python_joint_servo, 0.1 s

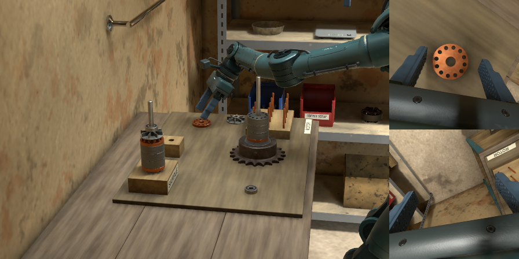R joints 147 54 -107 123 -47 98 -113, 289 -202 1194, 0 0 -100, 0 100 0, 110. L joints 71 3 -79 49 -145 81 86, 660 95 877, 45 34 -83, 59 -81 -1, 74. Torso joints 410. Base. Camera -180 1789 1579, 42 -82 -38, -89 -45 -2
right.servo_j([2.571, 0.942, -1.875, 2.154, -0.812, 1.706, -1.969])
right.gripper.move(0.110)
left.servo_j([1.232, 0.050, -1.384, 0.858, -2.534, 1.414, 1.501])
left.gripper.move(0.074)
torso.move(0.410)
base.move(0.000, 0.000, 0.000)

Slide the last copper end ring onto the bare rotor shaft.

right.servo_j([2.571, 0.944, -1.876, 2.157, -0.814, 1.704, -1.968])
left.servo_j([1.221, 0.031, -1.447, 0.789, -2.505, 1.338, 1.516])
torso.move(0.411)
